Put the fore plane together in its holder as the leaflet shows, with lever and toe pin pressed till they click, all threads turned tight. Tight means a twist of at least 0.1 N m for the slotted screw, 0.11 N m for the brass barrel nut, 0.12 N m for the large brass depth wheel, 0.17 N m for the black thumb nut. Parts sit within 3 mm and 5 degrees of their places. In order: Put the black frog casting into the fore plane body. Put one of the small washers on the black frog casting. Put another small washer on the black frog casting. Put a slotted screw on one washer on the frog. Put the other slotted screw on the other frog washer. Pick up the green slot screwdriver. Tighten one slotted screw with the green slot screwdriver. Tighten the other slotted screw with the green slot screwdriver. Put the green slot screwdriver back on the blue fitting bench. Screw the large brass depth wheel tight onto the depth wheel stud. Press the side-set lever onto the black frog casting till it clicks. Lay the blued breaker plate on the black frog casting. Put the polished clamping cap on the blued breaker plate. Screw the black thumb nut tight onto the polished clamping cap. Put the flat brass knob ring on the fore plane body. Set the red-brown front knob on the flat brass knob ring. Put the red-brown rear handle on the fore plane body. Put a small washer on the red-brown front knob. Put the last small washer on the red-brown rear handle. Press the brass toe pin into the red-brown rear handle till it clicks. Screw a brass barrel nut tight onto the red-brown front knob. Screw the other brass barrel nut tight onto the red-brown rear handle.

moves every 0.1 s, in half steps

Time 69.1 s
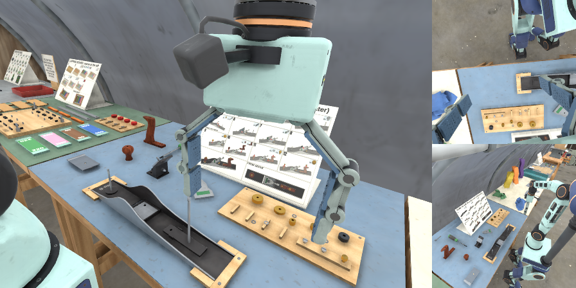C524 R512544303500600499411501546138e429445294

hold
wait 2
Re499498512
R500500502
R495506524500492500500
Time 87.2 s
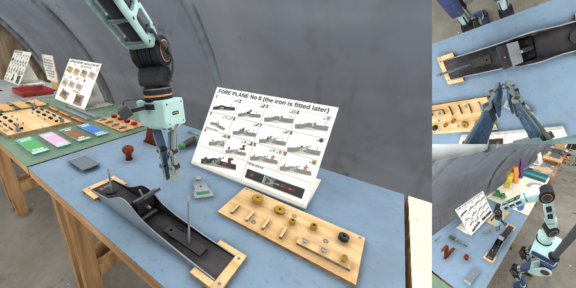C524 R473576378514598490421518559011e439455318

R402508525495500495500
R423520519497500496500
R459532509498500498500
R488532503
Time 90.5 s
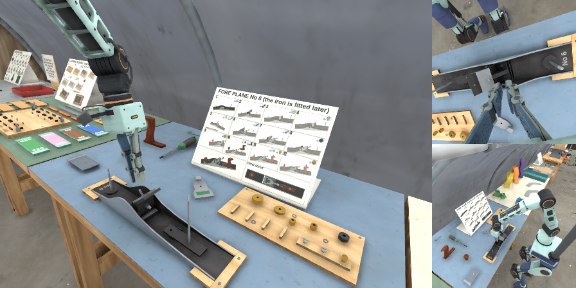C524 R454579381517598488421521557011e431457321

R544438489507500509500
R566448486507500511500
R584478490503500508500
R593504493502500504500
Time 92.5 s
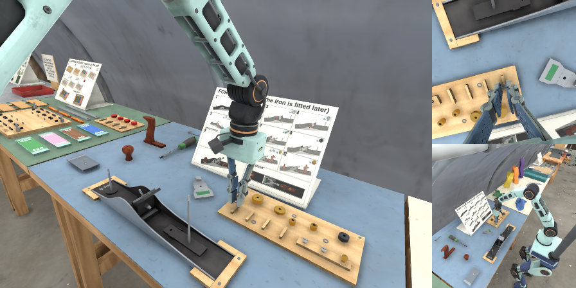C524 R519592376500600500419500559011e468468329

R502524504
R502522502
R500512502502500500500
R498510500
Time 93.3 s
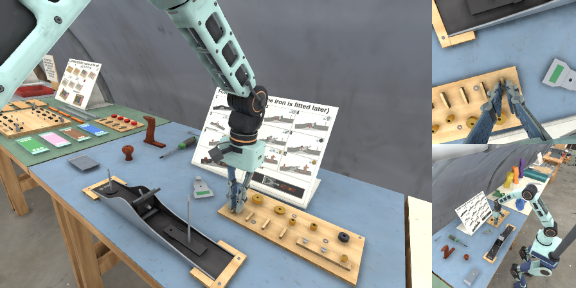C524 R519598376500600500419500559011e470471330

hold
R500500500500500500510
R500500500500500500507
hold
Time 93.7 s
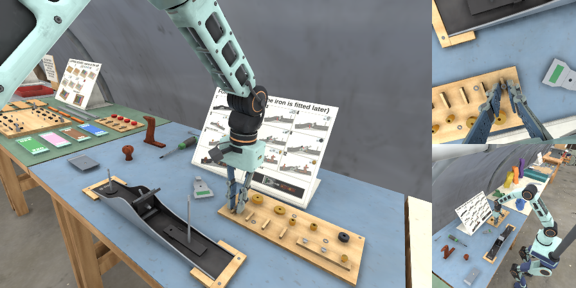C524 R519598376500600500419500559018e470471330

hold
hold
hold
R498476500500504500540
R490456501500512500540
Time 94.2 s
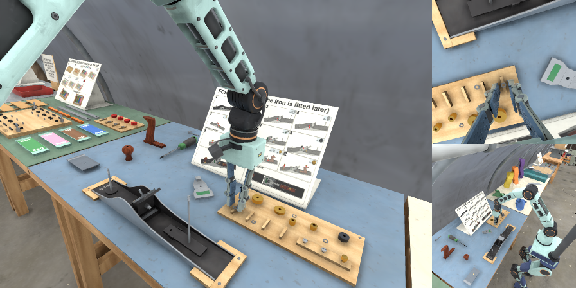C524 R519594376500600500421500561026e469470330

R466458498500534502540
R446472498500558504538e448476496
R436480498500570504500
R430480498500572504500
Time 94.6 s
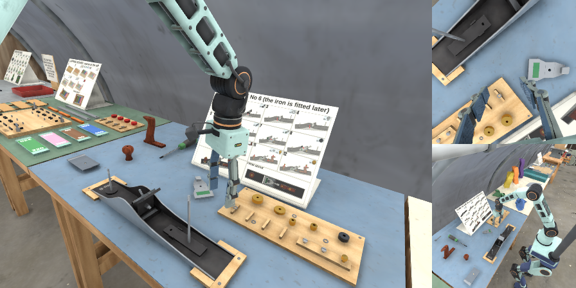C524 R507588376498600501455498589070e459464328

R424472495500572504500
R420462494500564504500
R420450494500548504500
R420442494498534502500
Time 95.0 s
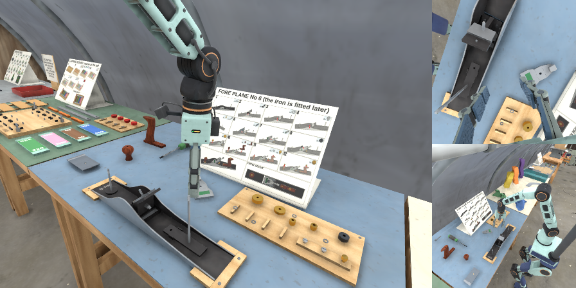C524 R489578375497600503497497600070e447457320

R423446491498530502500
R419456488498534504500
R415478484497548506500
R417502484497562506500
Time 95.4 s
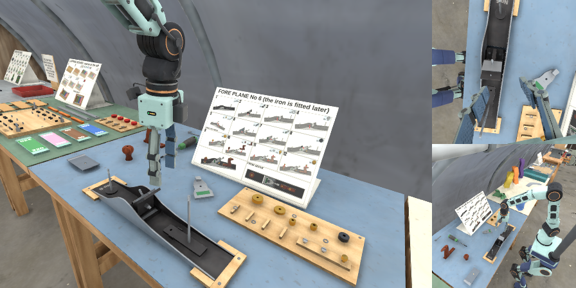C524 R473571372497600503523498597070e439450308

R431514486498560504500
R451516488498548504500
R475510493500528504500
hold
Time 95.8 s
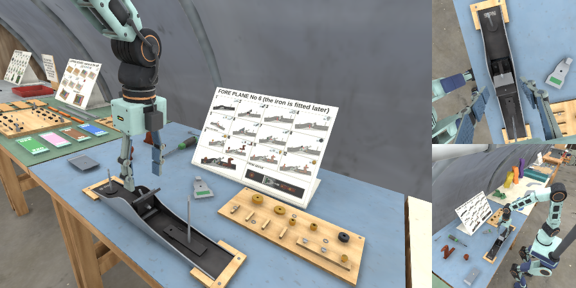C524 R462574370495600504556499583070e435449304

R500500500
hold
R500504500
R500518500498500500500
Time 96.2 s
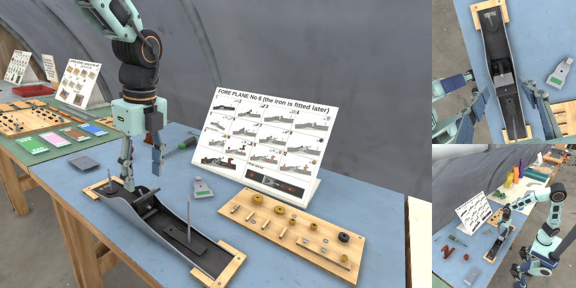C524 R462574370495600504556499583070e435449304

R500532502496500498500
R498538502
R498536502
R500534500
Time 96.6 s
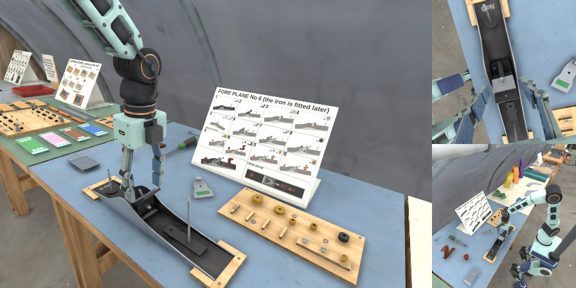C524 R461583370496600502556500583070e434452311

R500532500
R498518500
hold
R500500500
hold
R500500500500500500460
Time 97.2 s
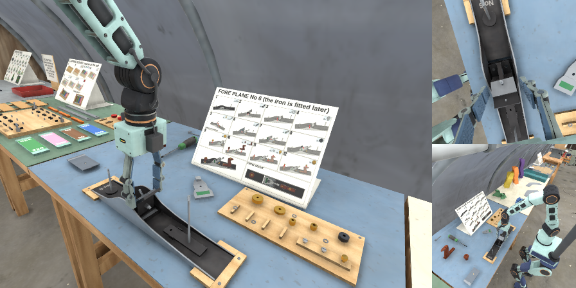C524 R461586370496600502556500583070e434453314

R500500500500500500460
R500500500500500500460
R500500500500500500460
R502500500500500500460
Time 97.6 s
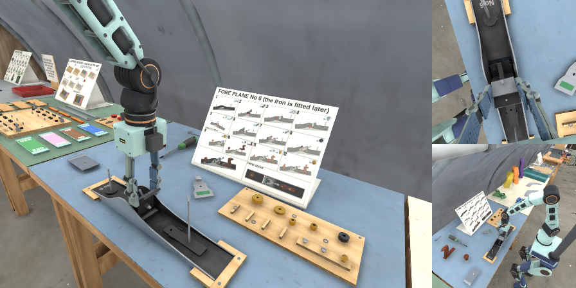C524 R461586370496600502556500583051e434453314

R502500500500500500490
R502500500500502500490
R502500500500506500490
R502498500500508500500
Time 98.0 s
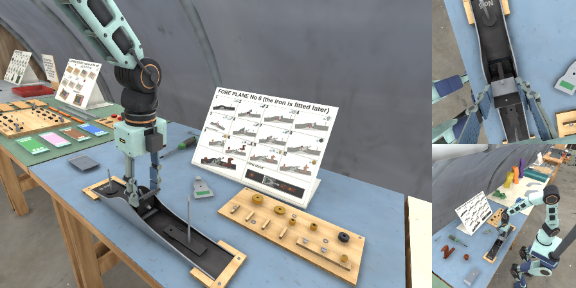C524 R461586370496600503557500582051e434453314

R506498499500506500500
R508498497
R509498495
R509500493
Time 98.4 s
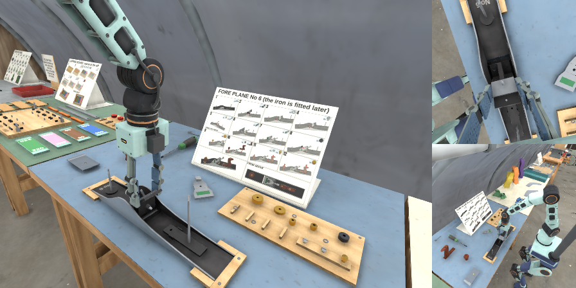C524 R462586369495600502559501580051e435453314

R509498495
R508498497
hold
hold
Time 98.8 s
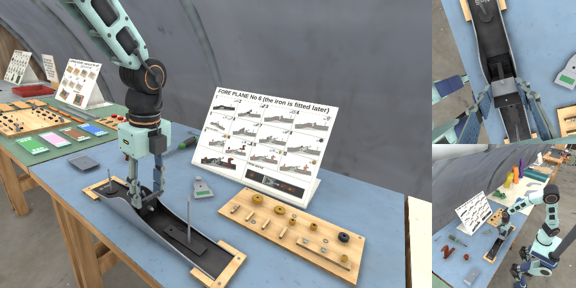C524 R463586368495600503559501580051e435453313

R500500502497500496500
R498500504495500493500
R496500503497500494500
R498502502497500496500
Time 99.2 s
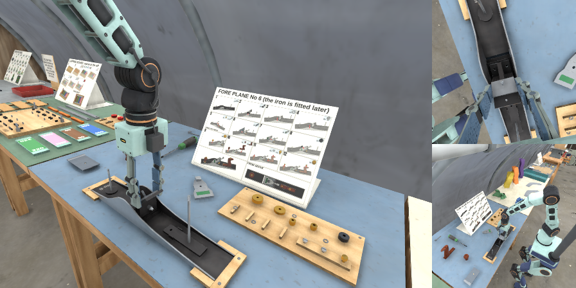C524 R463586369499600500559501580051e433454315

R498502502498500498500
R500504502
R500504500500500500500
hold
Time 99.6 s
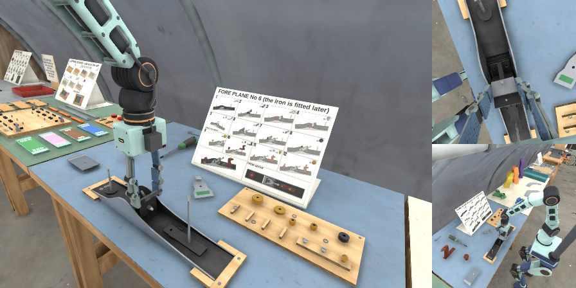C524 R462586369501600499559500580051e432454315

hold
R500500500
hold
hold
hold
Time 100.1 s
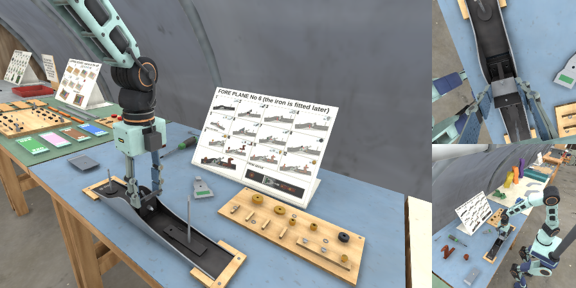C524 R462586369501600499559500580051e432454315

R500500500500500500511
hold
hold
hold
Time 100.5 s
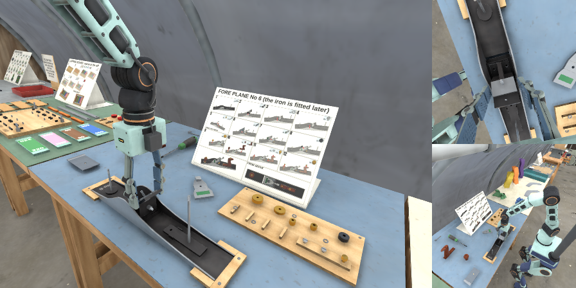C524 R462586369501600499559500580062e432454315

hold
hold
R500474500
R500446502
R500428500500494500500
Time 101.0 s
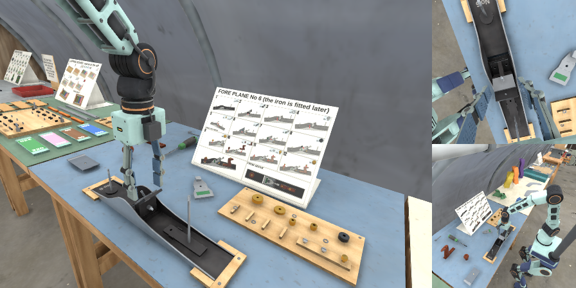C524 R462578369501600499559500581062e432452311

R508426501500482500500
R541448507500458502500
R579474513498436502500
R601492518498426500500
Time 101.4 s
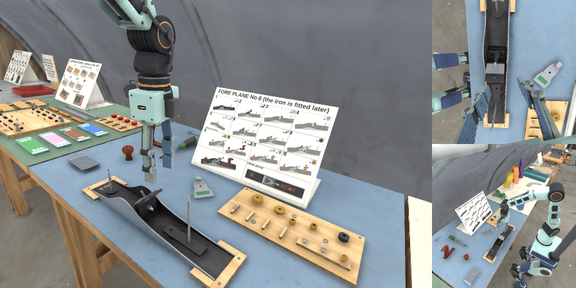C524 R474568371501600499526501596062e436450306

R609498519502422500500
R607504517502422500500
R609510517502420500500
R605522517502422500500
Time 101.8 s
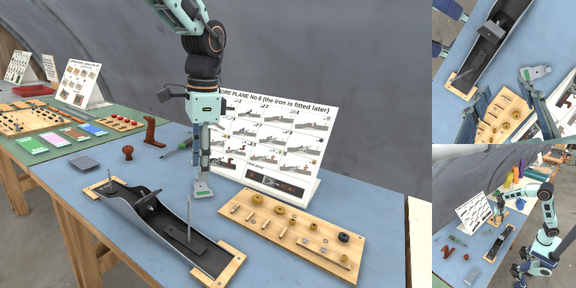C524 R498570375500600499467501594062e447455316

R601536516502426498500
R591552515502432498500
R581564514502440498500
R559558511502454498500
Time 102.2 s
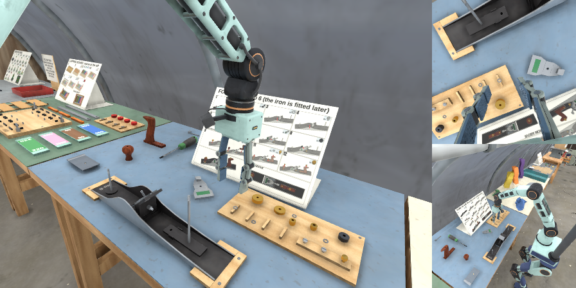C524 R517582378499600499427500568062e461464326

R539546507502468498500
R520526504502482498500
R506508501
hold
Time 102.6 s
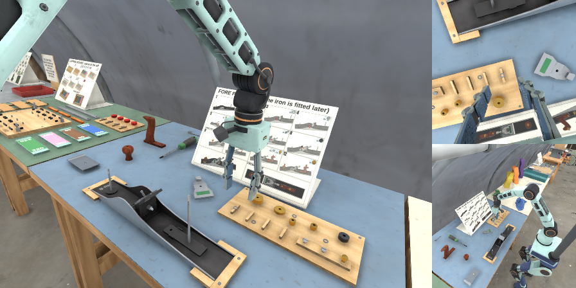C524 R521586379500600500419500559062e467468329

hold
R495524493500502498460
R490548485500502498460
R490554487500500500461
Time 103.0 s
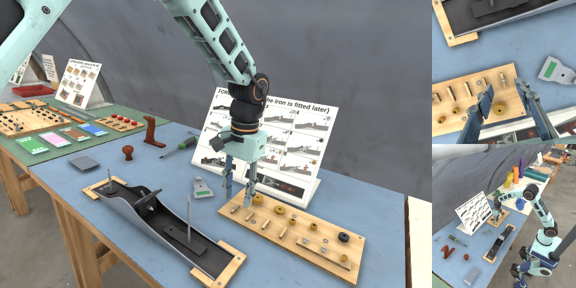C524 R519593377500600500420500560043e467469330

R495542493
R498524496
hold
hold
hold
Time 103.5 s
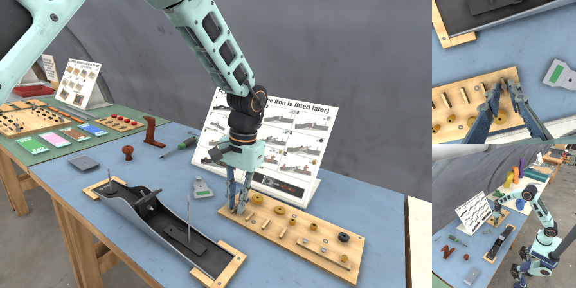C524 R519597376500600500420500559021e468470331

hold
hold
R500500500500500500488
hold
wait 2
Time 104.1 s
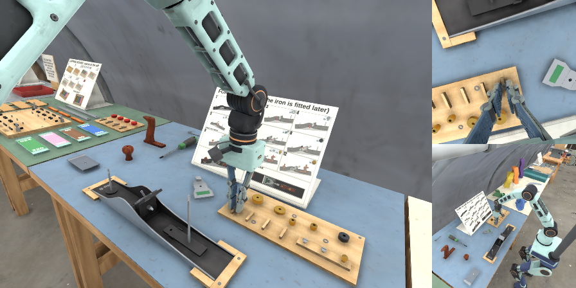C524 R519597376500600500420500559012e468470331

hold
R500500500500500500497
R496488502498500500497
R488466503498500500497
R471444503498500498497
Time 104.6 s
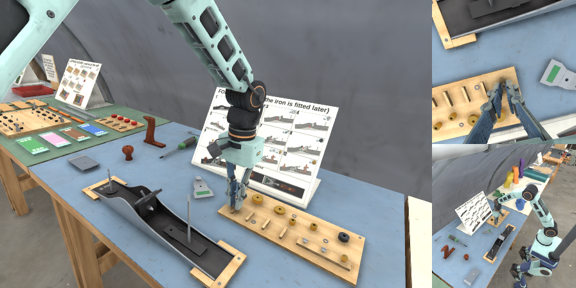C524 R518594376500600499420501559011e467469330

R451434504497500496497
R433432506495500495504
R422438509495500493500e432466476
R414454510495500493500
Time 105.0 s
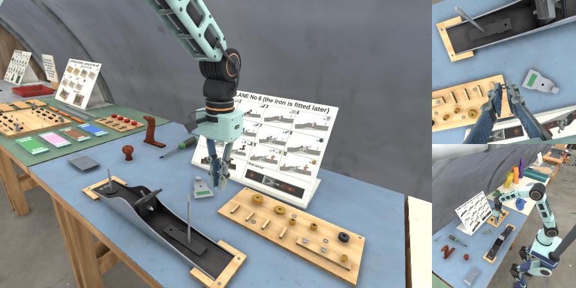C524 R504579378505600497420506559011e453460324

R406472509493500493500
R400486508493500495500
R398496510493500495500
R400500510493500493500
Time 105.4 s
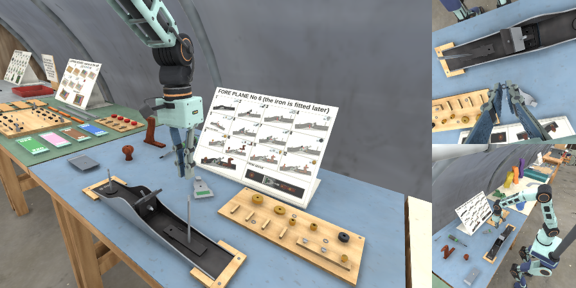C524 R483575380510599493420513559011e442456320

R398502512493500493500
R404504509493500493500
R408510509493500493500
R431520508495500495500
